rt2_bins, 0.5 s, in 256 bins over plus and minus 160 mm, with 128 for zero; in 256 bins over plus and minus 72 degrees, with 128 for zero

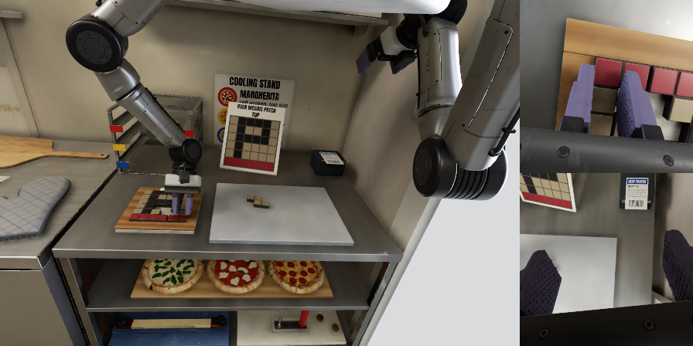R 365 36 470, 39 63 -67, 87 -49 5, 94. L -70 301 40, -33 -40 -85, -77 64 0, 24. Base. Camera -369 -271 516, 64 60 -47, 72 -69 9

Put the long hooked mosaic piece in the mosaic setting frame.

0 128 128 128 128 128 128 0 128 129 127 128 128 129 150 128 128 128
